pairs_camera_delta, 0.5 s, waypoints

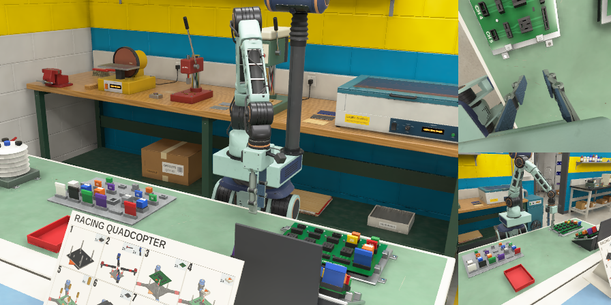R 85 155 1546, -1 95 32, -48 27 -83, 42. Base. Camera 744, 2 -95 -32

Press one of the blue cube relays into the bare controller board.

position x=-182 y=-27 z=+66 rotation rx=+0.4 ry=+0.0 rz=+0.0 | base forward=+0 left=+0 turn_left=+0.0
